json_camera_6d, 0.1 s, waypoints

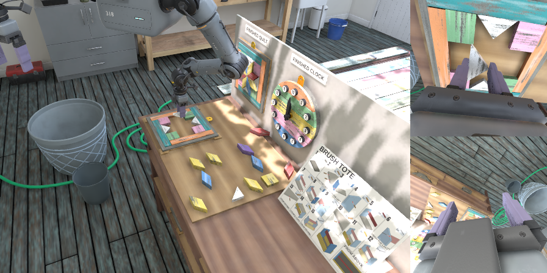R -549 -211 888, 0 78 63, -91 -26 31, 94. L -127 -127 1644, -1 78 63, 36 59 -72, 39. Base. Camera 1034, 1 -78 -63
{"right": {"position": [-0.549, -0.211, 0.888], "rotation": [-0.407, 0.575, -0.709, -0.913, -0.261, 0.313], "gripper": 0.094}, "left": {"position": [-0.127, -0.127, 1.644], "rotation": [0.933, -0.220, 0.286, 0.361, 0.588, -0.724], "gripper": 0.039}, "base": [0.000, 0.000, 0.000]}

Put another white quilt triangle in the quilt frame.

{"right": {"position": [-0.549, -0.211, 0.888], "rotation": [-0.407, 0.575, -0.710, -0.914, -0.260, 0.313], "gripper": 0.094}, "left": {"position": [-0.143, -0.137, 1.666], "rotation": [0.920, -0.241, 0.310, 0.392, 0.582, -0.713], "gripper": 0.028}, "base": [0.000, 0.000, 0.000]}
